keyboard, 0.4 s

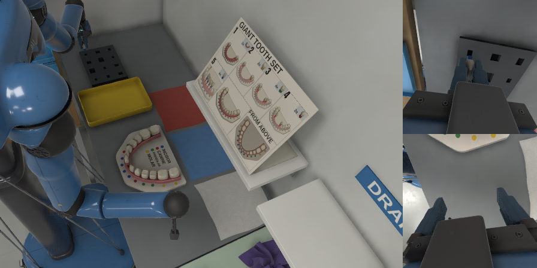R -2 1114 466, -12 93 34, 94 0 33, 94. L -472 1173 1341, 0 100 0, 90 0 43, 15. Base. Camera 1252, 9 81 58, 99 -10 0

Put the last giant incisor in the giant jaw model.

L> d22 r42 s20 q1 x4
